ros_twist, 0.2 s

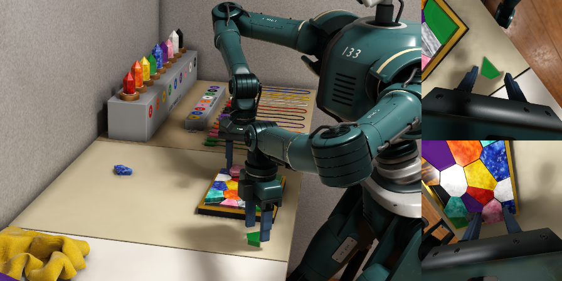R 301 -147 54, -1 0 -100, 89 -45 0, 46. L 330 152 35, 0 0 -100, -22 98 0, 58. Base. Camera 676 1389 715, -18 -92 -35, -98 18 3

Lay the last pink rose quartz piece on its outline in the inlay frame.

right_twist: {linear: {x: 0.000, y: 0.000, z: -0.035}, angular: {x: 0.00, y: 0.00, z: 0.00}}
right_gripper: {position: 0.040}
left_twist: {linear: {x: 0.002, y: -0.002, z: -0.042}, angular: {x: 0.00, y: 0.00, z: 0.00}}
left_gripper: {position: 0.058}
cmd_vel: {linear: {x: 0.000, y: 0.000}, angular: {z: 0.00}}
